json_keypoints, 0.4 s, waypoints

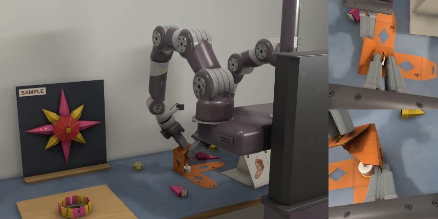R 453 20 54, -3 77 -64, 100 0 -4, 1. L 410 75 122, 0 -58 -81, -100 0 0, 12. Base. Camera -966 950 655, 85 -48 -23, -50 -87 0
{"right": {"points": [456.0, -72.2, 130.7, 442.4, 20.3, 54.7, 463.2, 20.3, 53.8]}, "left": {"points": [410.3, 145.0, 219.8, 393.8, 75.3, 122.1, 426.3, 75.2, 122.1]}, "base": [0.0, 0.0, 0.000]}

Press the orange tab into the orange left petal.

{"right": {"points": [456.6, -72.0, 131.1, 441.7, 20.2, 54.8, 465.3, 20.1, 53.8]}, "left": {"points": [410.1, 140.8, 215.5, 393.6, 70.7, 118.3, 426.1, 70.9, 118.0]}, "base": [0.2, 0.0, 0.000]}
